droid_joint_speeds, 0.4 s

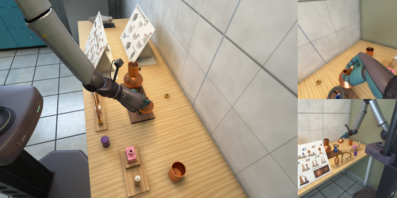R joints -40 37 -19 123 29 -33 61, 562 159 192, 53 50 -69, 69 -72 0, 7, tips 15 32 124, 16 62 125, 7 44 64, -10 41 57, -21 41 52. Torso joints 711. Base. Camera 504 -300 724, 10 65 -75, 99 -7 8

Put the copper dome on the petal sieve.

[-1.08, -0.42, -0.62, 0.01, 1.68, 0.30, -1.46, 1.00, 0.000, 0.000, 0.000, 0.000, 0.000, 0.000, 0.000, 0.000, 0.000, 0.000, 0.000, 0.000, 0.000, 0.000, 0.000, 0.000, 0.000, 0.000, 0.000]
